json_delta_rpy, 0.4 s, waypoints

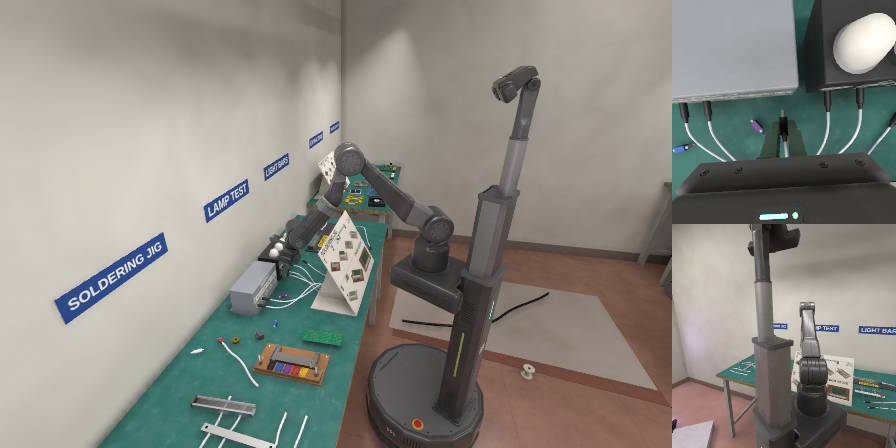R 519 397 863, 23 13 -96, 50 -87 0, 11. Base. Camera -454 1100 1666, 62 -65 -43, -73 -69 -1

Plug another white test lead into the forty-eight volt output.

{"arm": {"position": {"x": 6.0, "y": 8.6, "z": -30.0}, "rotation": {"roll": 0.7, "pitch": -1.0, "yaw": 0.0}, "grip": 0.00}, "base": {"forward": -0.1, "left": 0.2, "turn_left": 0.0}}
